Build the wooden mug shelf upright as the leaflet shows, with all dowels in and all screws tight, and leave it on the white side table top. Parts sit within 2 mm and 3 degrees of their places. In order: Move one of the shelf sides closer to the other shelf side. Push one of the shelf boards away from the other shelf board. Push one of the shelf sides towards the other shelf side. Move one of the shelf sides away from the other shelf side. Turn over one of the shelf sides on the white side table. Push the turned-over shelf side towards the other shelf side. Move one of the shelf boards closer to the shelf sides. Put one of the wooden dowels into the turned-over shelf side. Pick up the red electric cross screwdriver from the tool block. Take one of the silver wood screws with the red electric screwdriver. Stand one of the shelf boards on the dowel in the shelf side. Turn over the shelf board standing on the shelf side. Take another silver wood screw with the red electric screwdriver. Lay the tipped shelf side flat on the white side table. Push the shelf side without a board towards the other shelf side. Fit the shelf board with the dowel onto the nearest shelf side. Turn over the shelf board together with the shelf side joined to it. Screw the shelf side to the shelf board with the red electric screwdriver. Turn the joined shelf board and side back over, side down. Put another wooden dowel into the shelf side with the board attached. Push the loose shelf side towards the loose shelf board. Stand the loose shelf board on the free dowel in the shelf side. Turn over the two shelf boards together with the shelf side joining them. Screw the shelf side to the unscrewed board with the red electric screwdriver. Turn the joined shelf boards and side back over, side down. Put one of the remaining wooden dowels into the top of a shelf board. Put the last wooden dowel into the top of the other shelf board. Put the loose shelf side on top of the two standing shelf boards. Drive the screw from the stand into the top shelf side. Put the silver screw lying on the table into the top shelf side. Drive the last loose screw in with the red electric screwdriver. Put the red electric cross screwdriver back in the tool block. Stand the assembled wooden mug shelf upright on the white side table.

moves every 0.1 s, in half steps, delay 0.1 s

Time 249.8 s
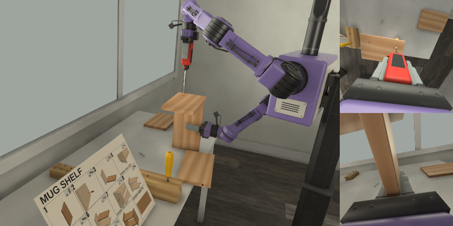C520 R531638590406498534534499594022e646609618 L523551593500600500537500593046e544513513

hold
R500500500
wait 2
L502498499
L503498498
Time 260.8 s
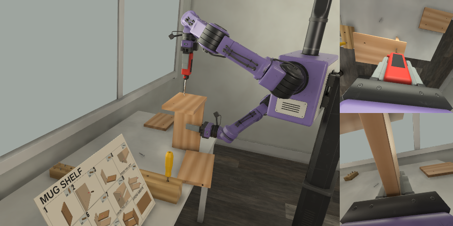C520 R531638590406499535535500594022e646609617 L524563592500600501535499594046e539519510

L496528501
L496528501
hold
hold
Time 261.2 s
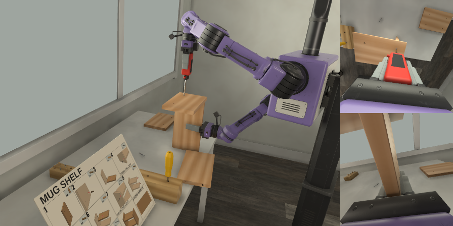C520 R531638590406499535535500594022e646609617 L524563592500600501535499594046e539519510

hold
hold
L496528501
hold
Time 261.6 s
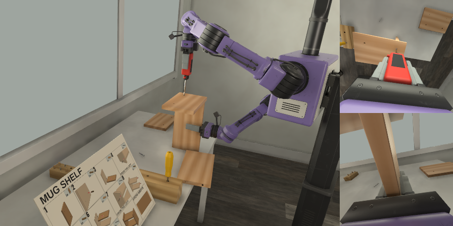C520 R531638590406499535535500594022e646609617 L524563592500600501535499594046e539519510

hold
hold
hold
hold
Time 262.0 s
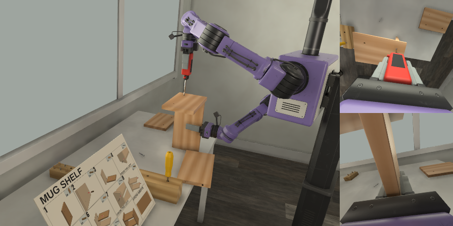C520 R531638590406499535535500594022e646609617 L524563592500600501535499594046e539519510

hold
hold
L496530501
hold
hold
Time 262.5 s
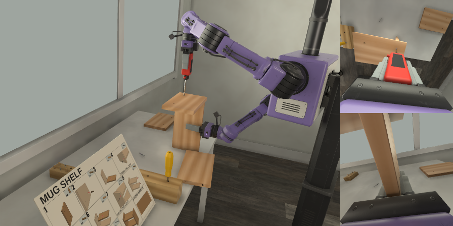C520 R531638590406499535535500594022e646609617 L524563592500600501535499594046e539520510

L494528502
hold
hold
hold
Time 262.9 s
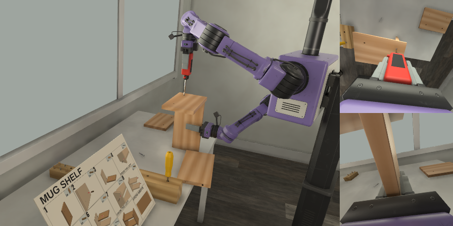C520 R531638590406499535535500594022e646609617 L524563592500600501535499594046e539520510

L498484501498504501500
L502444496500502500500
L523418474501500502500
L552408445
L575424416
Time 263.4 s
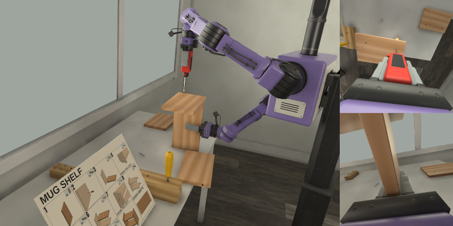C520 R531638590406499533533499594022e646609618 L524558592500600501536499593046e540516510

L585440399
L589452394
L590456393
L591456394
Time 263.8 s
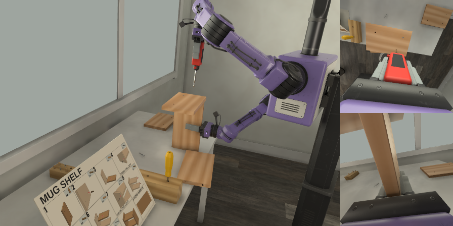C520 R531638590406499534534499594022e646609618 L536547578499600502535498594046e540511495

L593456393
L593458393
L592458392
L592458392
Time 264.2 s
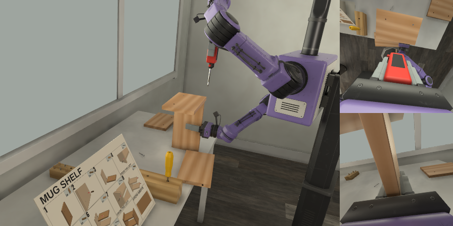C520 R531638590406499533533499594022e646609618 L550541561499600502535498594046e541509480

L587460398
L563470427
L537482459
hold
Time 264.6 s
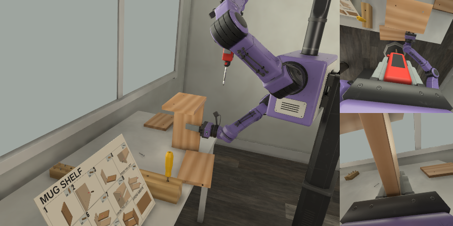C520 R531638590406499534534499594022e646609618 L564535545499600502535498594046e544509468

hold
L503498500
hold
hold
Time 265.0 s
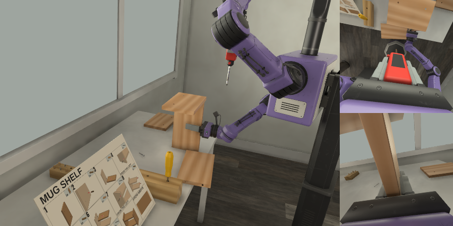C520 R531638590406499534534499594022e646609618 L565534543499600501535499594046e544509467

hold
hold
hold
R500474500
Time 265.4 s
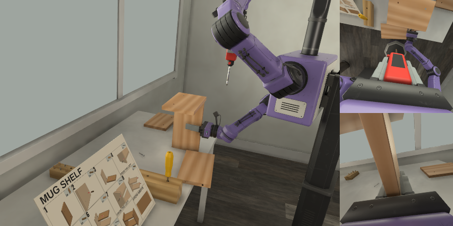C520 R531638590406499534534499594022e646609618 L565534543499600501535499594046e544509467

R500450500
R500428500508500497500
R500422500518498497500e505492521
R502432499531498495500
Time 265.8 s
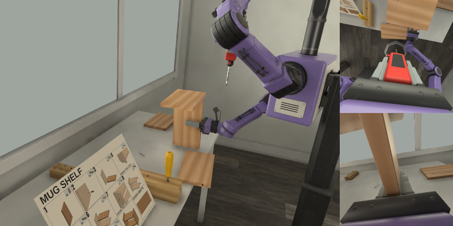C520 R531632590406502534534496594022e647608620 L565534543500600501535499594046e544509467

R500444500539498492500
R496460498542500489500
R496474498543500488500
R493488497543500488500
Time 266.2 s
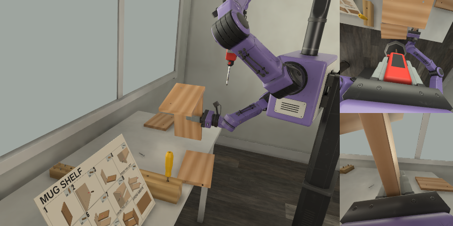C520 R530624590406501533532472591022e647606623 L565534543499600501535499594046e544509467

R493494497543498488500
R493498497542498489500e490496497
R493500497542498490500
R490496497542500490500
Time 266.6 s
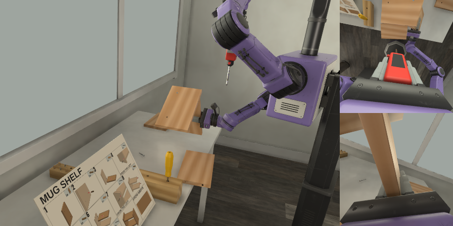C520 R529624590405501533527446579022e645605624 L565534543499600501535499594046e544509467

R489494498541500488500
R489488498541500488500
R489482498541498488500
R489474498542498489500e487492502
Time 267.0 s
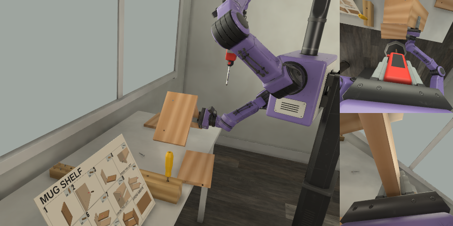C520 R527624590405501533521424562022e643603623 L565534543500600501535499594046e544509467

R486466498541498488500
R486458498541500488500
R485450496539500489500
R485446496540500491500
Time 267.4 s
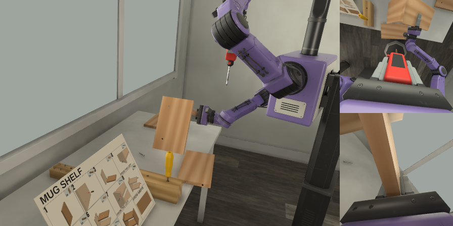C520 R524619590405502532512409539022e640601624 L565534543500600501535499594046e544509467

R485442496540498491500
R484438499542498489500e481476511
R484434499542498489500e480476510
R483432500542500490500
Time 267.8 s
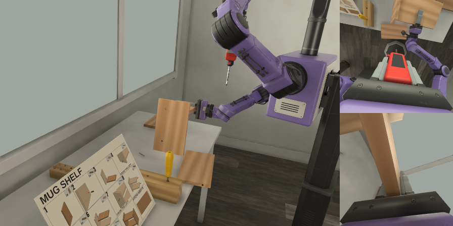C520 R521611589405502532503401514022e636597626 L565534543500600501535499594046e544509467

R483432497542500490500
R483434497542500489500
R483438497541500488500
R484444499541500488500
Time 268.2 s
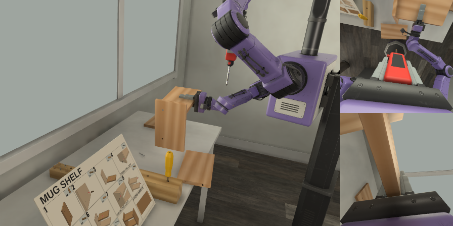C520 R518601589405502532494401487022e632592628 L565534543500600501535499594046e544509467

R485448496542498490500e476470505
R486456498542498490500
R486464498542500489500
R486472498542500489500
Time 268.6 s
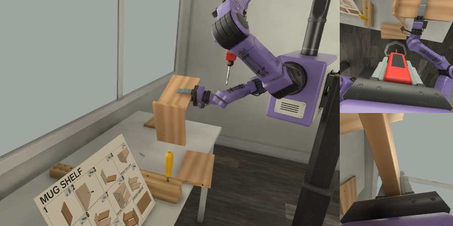C520 R515594589405502532485409462022e628586629 L565534543500600501535499594046e544509467

R486482498542500489500
R486490498543498488500
R487496499543500488500e484482495
R489506498545500487500e487488492
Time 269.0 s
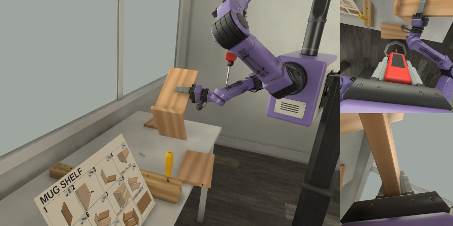C520 R512592589405502532478423440022e625581630 L565534543499600501535499594046e545509467

R490512497543500488500
R490522497544498486500
R492528496544498486500
R493542497545500487500
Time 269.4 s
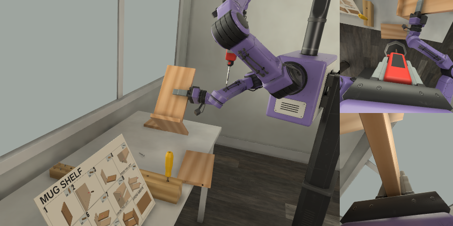C520 R510595589405502532473443423022e622579628 L565534543500600501535499594046e544509467

R494556499545500487500
R496574498547500486500e488516474
R498590497547500483500e492524469
R500606497547500483500
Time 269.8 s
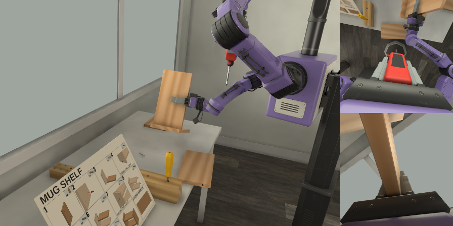C520 R509606589406501533469467411022e620579625 L565534543500600501535499594046e544509467

R502612496545500484500
R503604498538500487500
R503594498529500489500
R503578498e499534458
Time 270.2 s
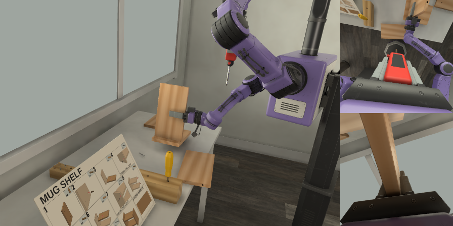C520 R508623588406501533467492406022e618584618 L565534543499600501535499594046e544509467

R506568498509500496500
R506544498
hold
R504506499
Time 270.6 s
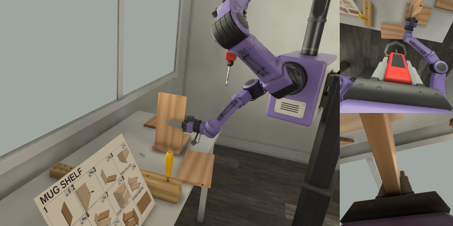C520 R508634588405501533467499406022e618588612 L565534543499600501535499594046e544509467

hold
hold
hold
R502500503498500501522
hold
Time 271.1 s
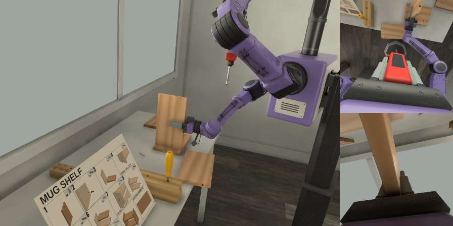C520 R509635588405501533467499405022e618589612 L565534543499600501535499594046e544509467

hold
hold
hold
hold
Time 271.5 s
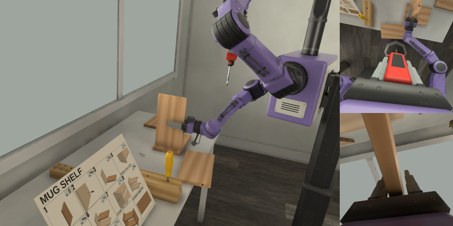C520 R509635588405501533467499405044e618589612 L565534543499600501535499594046e544509467

hold
hold
R543498484
R582498470502500499500
R617492460e535504559
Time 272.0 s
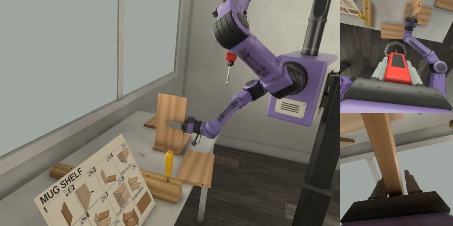C520 R510635588405501533467499405044e619589612 L565534543499600501535499594046e544509467

R624482467501502494500e539500563
R610458492494502485500e540480579
R588432520488504474500e542454596
R566410546485504466500e543430604
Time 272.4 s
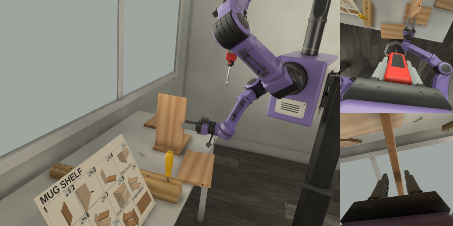C520 R528632582406505533467500405044e624588623 L565534543499600501535499594046e544509467

R552398558485504462500e547418602
R547392565485502459500e551412594
R547390565484502457500e555412583
R546390563484502457500
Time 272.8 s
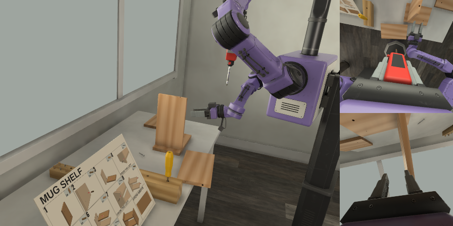C520 R538618591409526533465498406044e632577639 L565534543499600501535499594046e544509467

R547390562482502458500
R547390562482502458500
R549390564481502457500e558414542
R549390564483502456500e559420537
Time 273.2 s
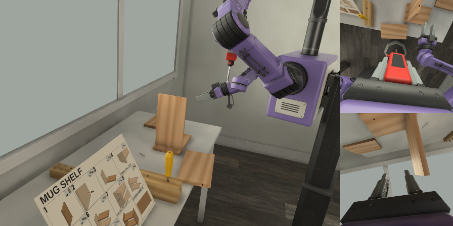C520 R545601601419549531464498407044e641562650 L565534543499600501535499594046e544509467

R547394558484502457500e549430526
R535422541488502469500
R521454522
hold
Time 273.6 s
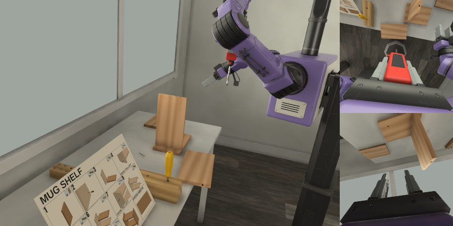C520 R552584611432568526462498407044e649551655 L565534543499600501535499594046e544509467

hold
hold
hold
B500500504
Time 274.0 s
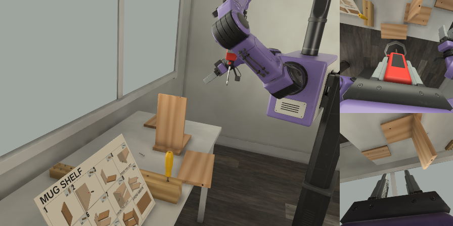C520 R553582612434571526462498408044e650549655 L565534543499600501535499594046e544509467

B499500516
B497500534
R498498494 L499498496 B496500551
L500498493502498499500 B495500563
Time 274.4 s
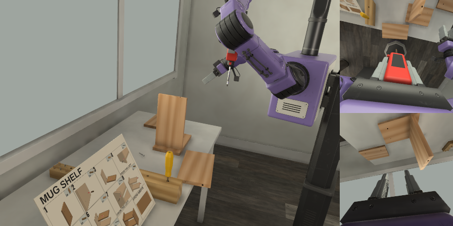C520 R550582607433571522466498406044e645549655 L565534540499600501531499595046e548509462

L500498493 B495500568
R501500497500498500500 B494500568
R501500502 B495500562
B496500552
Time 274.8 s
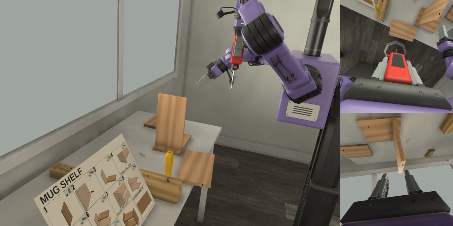C520 R538582584430571509484498401044e622549650 L566534520500600502511498599046e564509442

R501498504500500500500 B497500536
B498500519
R501500504 B502500508
B509500511
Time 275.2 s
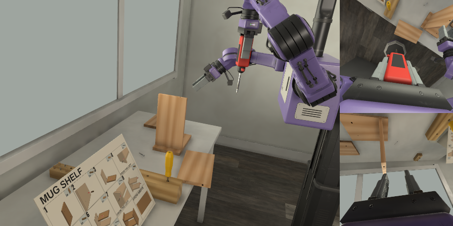C520 R534582570430571501496498400044e609549645 L569534510499600502500498600046e575509431

L499498504 B518500522
B526501535
R491504496 B534501546
B541502555
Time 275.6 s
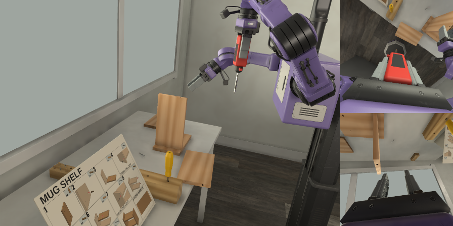C520 R526582565429571497502498400044e596549644 L564534507499600501494499600046e575509428

B547503562
L498498498 B551503570
R500500498 B555504574
L500498496 B558504578
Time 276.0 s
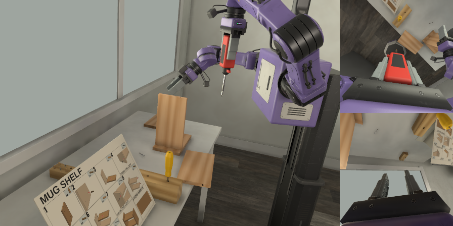C520 R501582544431571484520498402044e557549635 L549534494499600501476498597046e575509419

B560504580
B560504581
B559505581
B557504577
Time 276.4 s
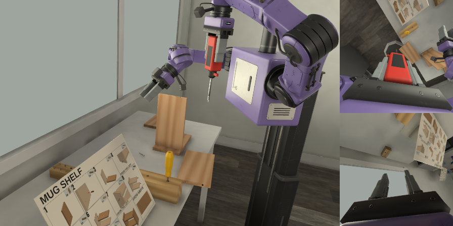C520 R476582512437571469543498410044e509549613 L534534474499600501454499589046e577509407

B553504570
B548503565
B543503558
B537502548
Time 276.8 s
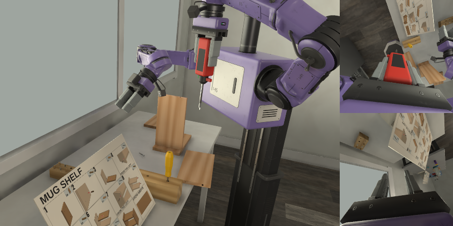C520 R460582477445571456561498421044e471549583 L526534453499600501436498577046e582509397

B529502538
B521501527
R503496506 L503496506 B513501516
hold
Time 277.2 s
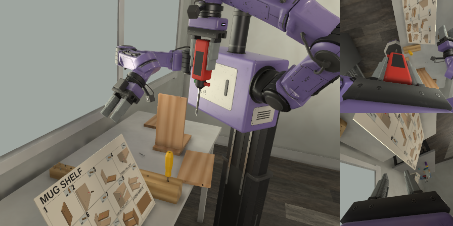C520 R455583456451571450570498429044e453549563 L522534440499600501427498569046e585509392

R502496508 L502496508
hold
hold
L499498497500502500500
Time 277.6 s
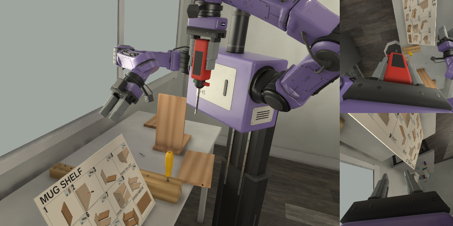C520 R454582456451571449571498429044e452549562 L522534441498600500427499568046e584509391

hold
L500498500
hold
hold
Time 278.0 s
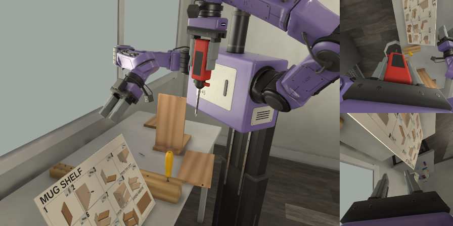C520 R454582455451571449571498429044e452549562 L522534440498600501427498568046e585509391

hold
hold
R480524518502512492477
R458546538504524482500
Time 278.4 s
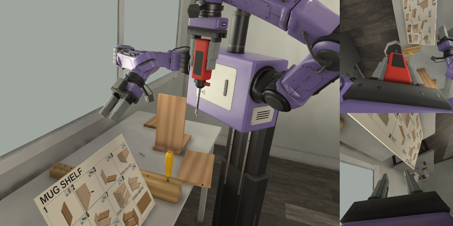C520 R454582456451571449571498429044e452549562 L523534440498600500427499568046e585509391

R441566555506532475500
R435572561508536472500
R432574562508536472500e507532535
R432574562508538472500
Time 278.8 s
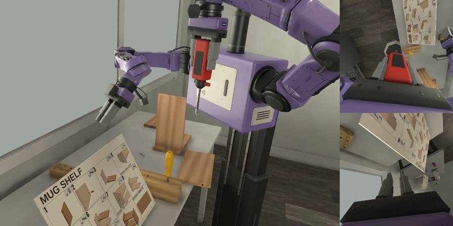C520 R447591462453578458559493420021e452552567 L523534440498600500427498568046e585509391

R435574561508538472500
R435574561508538472500
R435574561508538472500
R435572561508538472500
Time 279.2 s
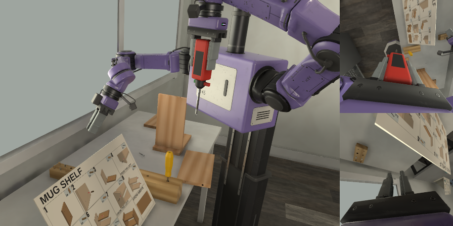C520 R436603472459586471540488409021e453557572 L522534440498600500427498568046e585509391

R436572562508538472500
R436572562508538472500e506528509
R437572560508536472500e506526506
R439572559508536472500e504526500
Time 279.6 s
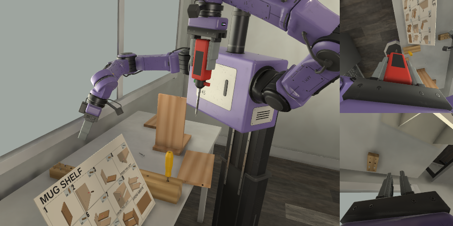C520 R425614482468593483518488402021e454560575 L522534440498600500427498568046e585509391

R439572559508536472500
R439572559508538472500
R439574559508538472500
R439578559507538474500
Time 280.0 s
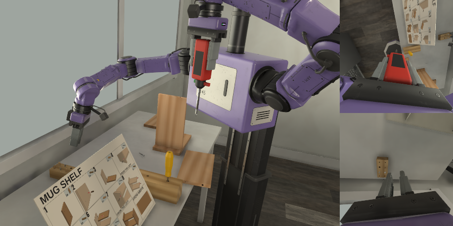C520 R415626491481598492496491400021e455564574 L522534440498600500427499568046e585509391

R440586557507536474500
R444598553507534476500
R458610538506526483500
R475616525503516490500
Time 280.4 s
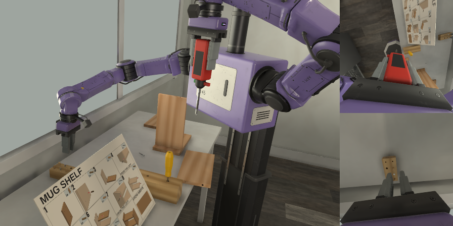C520 R406640500496600498474497403021e455568569 L522534440498600500427499568046e585509391

R489588510e513544468
R497550505500502500500
hold
hold
